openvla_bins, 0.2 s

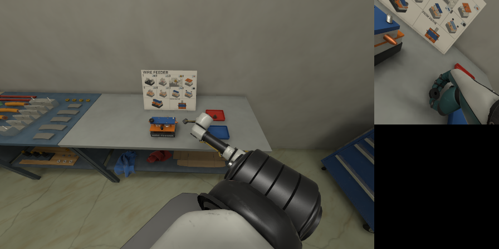R 79 35 865, 0 67 74, 3 -74 67, 21, tips 15 29 123, 23 65 125, 7 64 125, -10 41 63, -21 39 56. Base. Head -43 47. Camera 675, 0 -68 -73

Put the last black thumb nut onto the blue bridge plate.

125 120 121 128 123 123 16 128 128 128 128 128 128 128 128 128 128 128 127 128 128 128 128 128 128 128 128
